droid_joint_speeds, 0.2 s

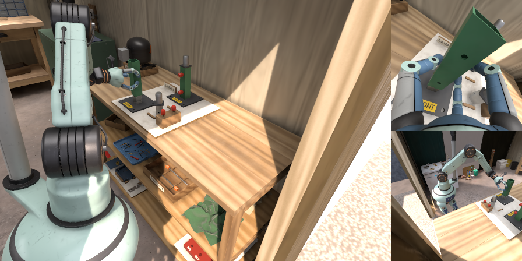R joints -52 43 95 -103 67 -132, 539 378 160, 94 -21 -29, -21 -98 4, 37, tips 0 -38 147, 14 14 144, -18 13 143. Torso joints 273. Base. Camera -240 -460 630, 70 43 -57, 55 -84 5

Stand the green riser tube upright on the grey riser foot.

[0.02, 0.20, -0.03, -0.09, 0.03, 0.18, 0.85, 0.000, 0.000, 0.000, 0.000, 0.000, 0.000, -0.005, -0.001, 0.003, 0.000, 0.000, 0.000, 0.00]
